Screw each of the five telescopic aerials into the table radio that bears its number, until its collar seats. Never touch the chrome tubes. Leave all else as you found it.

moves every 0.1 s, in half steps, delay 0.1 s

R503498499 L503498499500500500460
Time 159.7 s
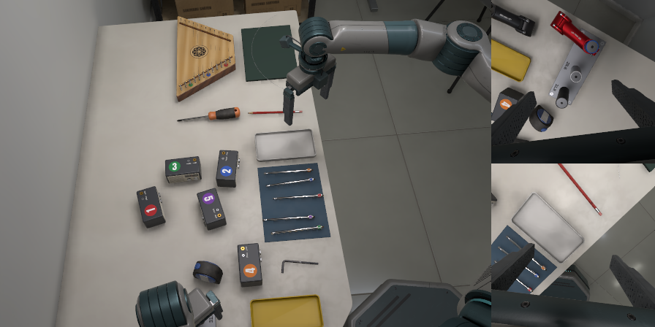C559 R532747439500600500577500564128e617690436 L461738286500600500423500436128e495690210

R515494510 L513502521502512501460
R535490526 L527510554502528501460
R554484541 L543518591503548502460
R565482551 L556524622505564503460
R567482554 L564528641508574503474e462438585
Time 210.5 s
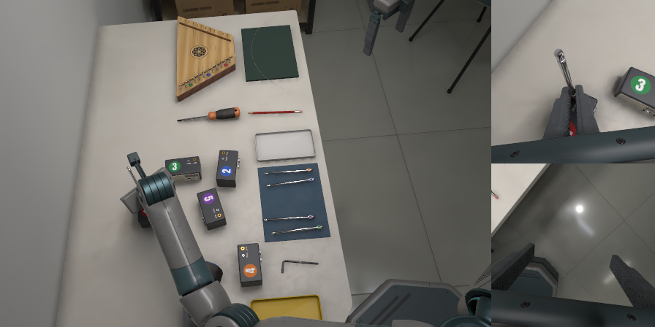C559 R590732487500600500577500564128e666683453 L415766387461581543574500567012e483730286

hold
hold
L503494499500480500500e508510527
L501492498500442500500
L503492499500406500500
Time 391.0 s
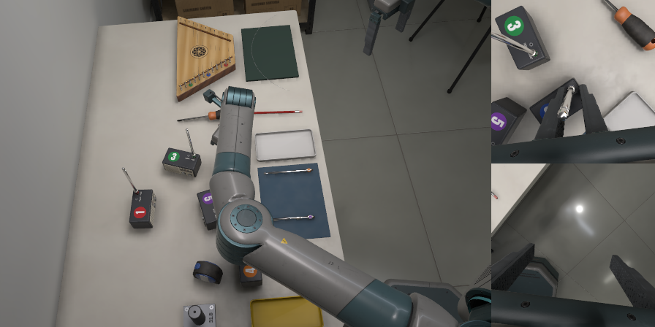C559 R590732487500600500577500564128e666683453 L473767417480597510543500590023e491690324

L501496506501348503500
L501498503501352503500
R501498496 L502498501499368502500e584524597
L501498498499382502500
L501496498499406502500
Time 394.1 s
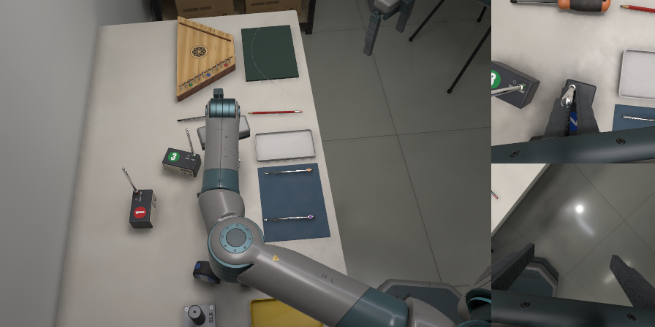C559 R590732487500600500577500564128e666683453 L473766416493597522595500530010e487693317

hold
hold
L501496498500476500500e507494512
L503492499500438500500
L504490501500404500500e521478538
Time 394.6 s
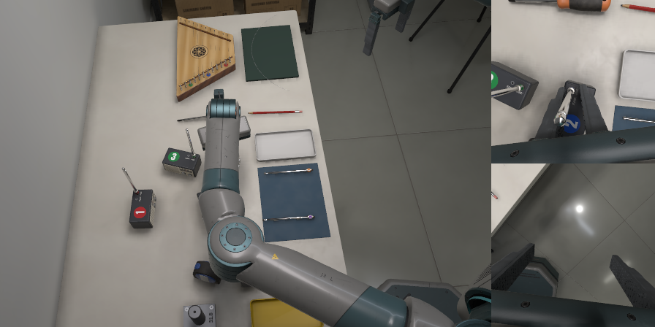C559 R590732487500600500577500564128e666683453 L473768417492597522594500533023e487694317

R501498498 L506490502500382500500e529478550
L505492503502368501500
L505496503501358503500
L502496504499352502500
L502498504499348502500e572508598
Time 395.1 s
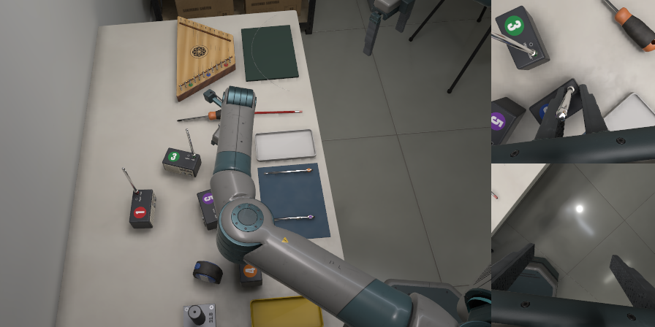C559 R590732487500600500577500564128e666683453 L474766418479597508533500595023e495690329

L501498503499348502500
L502498501501362503500
L500498500501378503500
L501498498499394502500
L501498498500424500500
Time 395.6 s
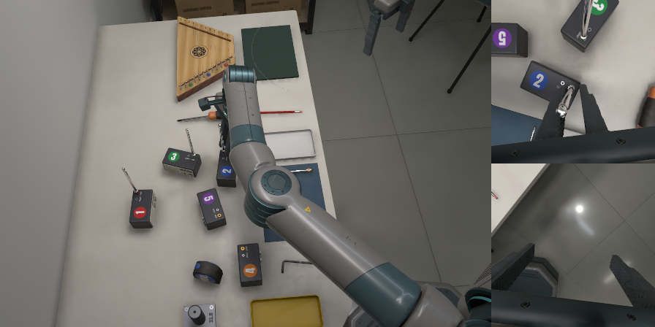C559 R590732487500600500577500564128e666683453 L473766419481597487445500584023e506692344

hold
hold
L502498494501496503477
hold
hold
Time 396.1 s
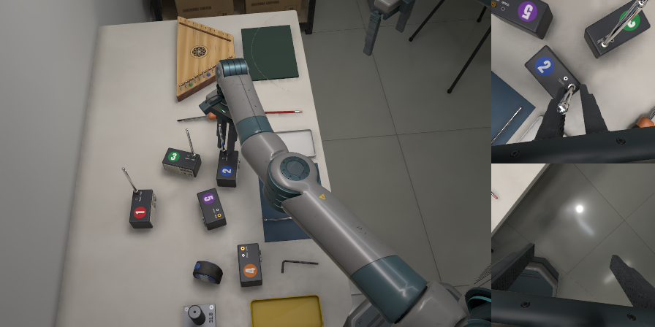C559 R590732487500600500577500564128e666683453 L473766419486597482421500561023e514695352

L502498494500500500500
L502498494500502500500
L502502494500522500500
Re491502499 L502506494500552500500e465492467
L501506491500584500500
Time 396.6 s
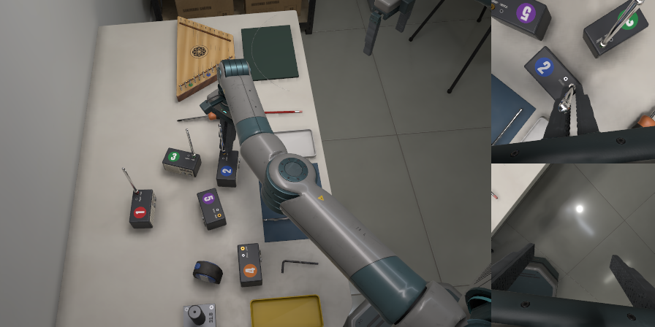C559 R590732487500600500577500564128e666683453 L473766419484597483428500569009e511694349

L501506491501608498500
L501506491501624498500e430486422
L501506491501632498500e433488420
L500508493501636498500e440496421
L500508493501638498500e446502423
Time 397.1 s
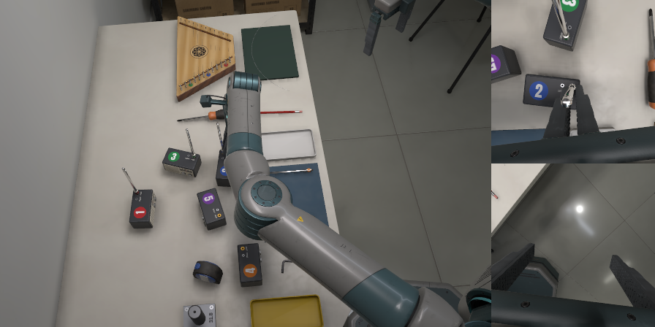C559 R590732487500600500577500564128e666683453 L474766418476597501503500600010e497690333

L498508492501638498500e451510429
L497508493500638500500e460518435
L496508495500636500500e468524447
L496508495500632500500e477526463
L497508498501604498500
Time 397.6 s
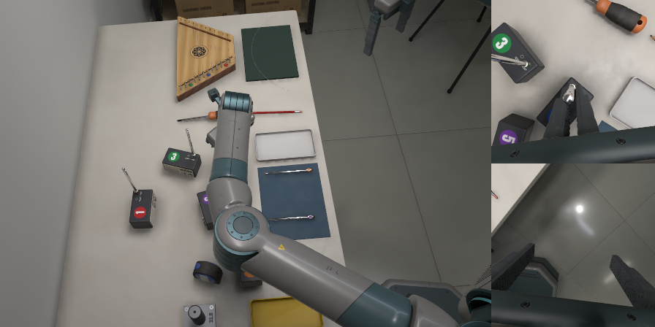C559 R590732487500600500577500564128e666683453 L473766417487597519583501555010e488691319

L499508497501564498500
hold
L501508498
hold
hold
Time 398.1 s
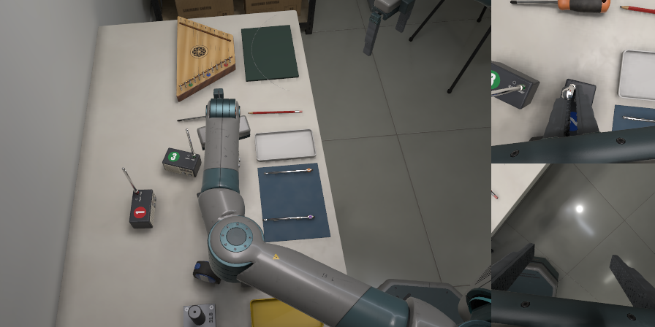C559 R590732487500600500577500564128e666683453 L473767416493597523595500530010e487693317

hold
L503506499500500500513
hold
hold
hold
L502496497500492500500
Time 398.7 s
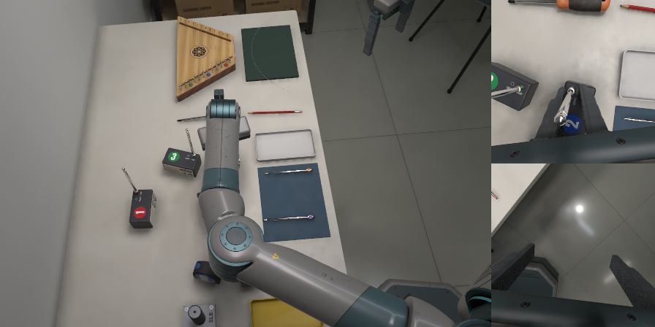C559 R590732487500600500577500564128e666683453 L473768417493597522595500530023e487693317

L503494499500458500500
L504492501500420500500
L505490503500392500500e525480548
L505492503500376500500
L505494503500366500500
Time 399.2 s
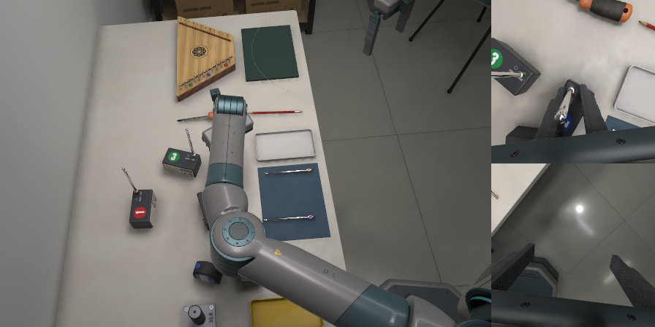C559 R590732487500600500577500564128e666683453 L473767417485597517574500567023e490690322

L503496502500358500500
L502498504499352502500e566502592
L499498504499348502500
L499498504499352502500
L501496503499370502500
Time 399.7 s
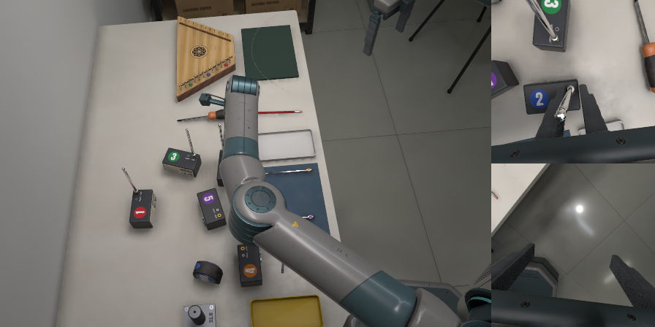C559 R590732487500600500577500564128e666683453 L473767419478597496481500598023e502691339

L503498499499388502500
L502498497499406502500
L501498496501436503500
hold
hold
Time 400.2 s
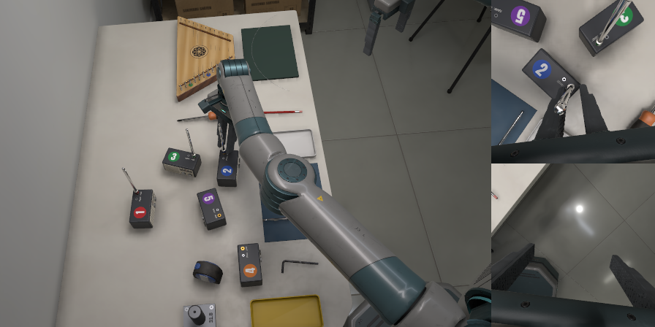C559 R590732487500600500577500564128e666683453 L473766420486597482424501565023e514695351

L502498494500498500477
L502498494500500500500
hold
hold
L503500495500506500500
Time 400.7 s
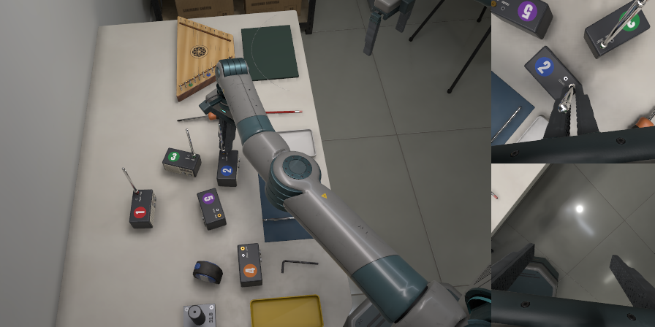C559 R590732487500600500577500564128e666683453 L473766419486597481421500561009e515695353

L503502495500530500500
Re491500499 L504506493500560500500e452486456
L503506492503590499500e429480433
L502508489501612498500e426482424
L502508489501626498500e428484421
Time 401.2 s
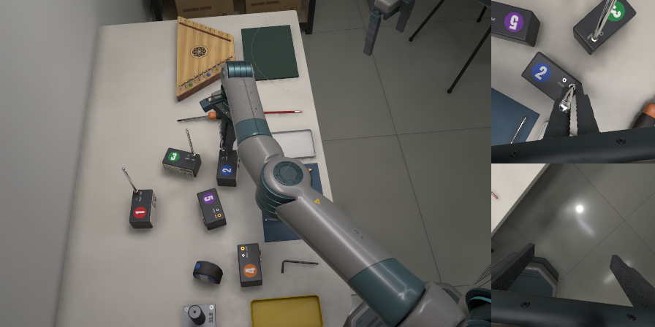C559 R590732487500600500577500564128e666683453 L474767419480597487446500584010e505692343

L501508491501634498500
L500508493501638498500
L498508492501638498500
L497508493501638498500e453510433
L496508495501636498500
